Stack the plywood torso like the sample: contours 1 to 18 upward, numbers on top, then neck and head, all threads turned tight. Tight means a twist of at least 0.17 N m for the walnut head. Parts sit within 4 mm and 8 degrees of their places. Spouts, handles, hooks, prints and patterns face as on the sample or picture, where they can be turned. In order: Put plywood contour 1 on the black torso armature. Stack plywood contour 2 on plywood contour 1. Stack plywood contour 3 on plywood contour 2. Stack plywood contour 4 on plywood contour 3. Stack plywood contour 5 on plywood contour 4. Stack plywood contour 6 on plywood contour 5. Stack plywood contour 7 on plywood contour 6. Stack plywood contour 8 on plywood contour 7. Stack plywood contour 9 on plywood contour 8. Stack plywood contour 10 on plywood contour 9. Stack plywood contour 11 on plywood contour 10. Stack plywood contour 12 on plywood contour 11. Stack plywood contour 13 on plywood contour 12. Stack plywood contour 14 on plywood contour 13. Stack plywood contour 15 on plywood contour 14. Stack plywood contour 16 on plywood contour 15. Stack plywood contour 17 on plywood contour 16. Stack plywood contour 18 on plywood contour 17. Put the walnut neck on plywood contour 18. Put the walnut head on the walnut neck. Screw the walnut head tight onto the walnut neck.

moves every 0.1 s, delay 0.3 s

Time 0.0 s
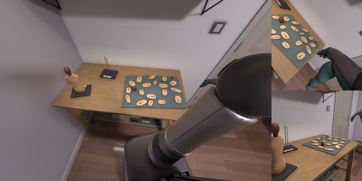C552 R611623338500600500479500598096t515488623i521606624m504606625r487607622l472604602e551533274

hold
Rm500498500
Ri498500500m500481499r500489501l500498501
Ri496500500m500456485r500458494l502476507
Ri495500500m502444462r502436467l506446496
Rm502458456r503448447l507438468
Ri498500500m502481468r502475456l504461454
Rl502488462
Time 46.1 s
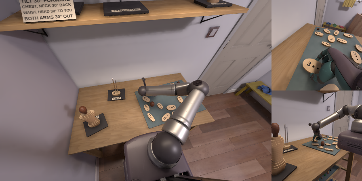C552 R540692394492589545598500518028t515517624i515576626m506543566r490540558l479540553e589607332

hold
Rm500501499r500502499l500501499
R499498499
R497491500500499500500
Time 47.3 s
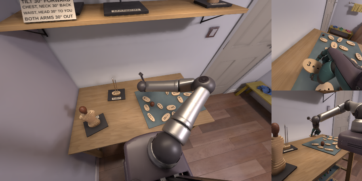C552 R531677395484589542594500535029t515517624i515576625m506545563r490543556l478542550e589599330

R467471504501476500500e503486492
R468473504500476500500e503490493
R469474504500476501500
R469474504500476501500
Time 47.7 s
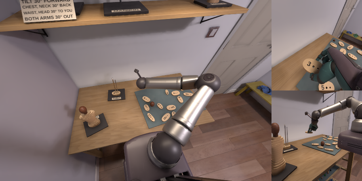C552 R520667396473589537581500558029t515517624i515576625m506545563r490543556l478542550e589592327

R469475504501476501500
R468475504501476501500
R468475504501476501500
R468475505500476500500e500496499
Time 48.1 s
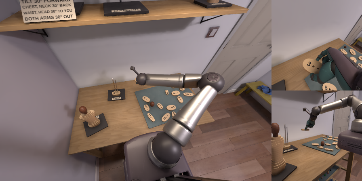C552 R508657397463589527561501580029t515517624i515576625m506545563r490543556l478542550e590588325

R468474505500476500500e498499502
R467475505500476501500
R465475505501476501500
R463475505501476501500
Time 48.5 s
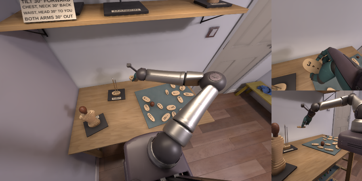C552 R498650399457589517538500593029t515517624i515576625m506545563r490543556l478542550e589586324

R460476505501476501500
R456478505500476501500e483511519
R452481504500476501500e478515523
R450487502500478501500e473517526
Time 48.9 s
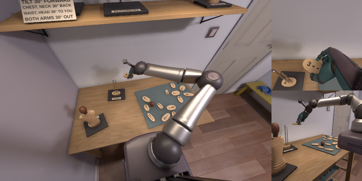C552 R488643400454588507515500599029t515517624i515576625m506545563r490543556l478542550e587586326

R451494498500480500500e473515524
R459498495e476510519
R471501493501493500500
R484501494
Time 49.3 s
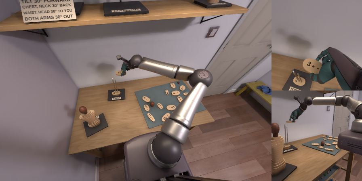C552 R473638401453588494490501599029t515517624i515576625m506545563r490543556l478542550e581589332

hold
hold
R500499499500500501500
hold
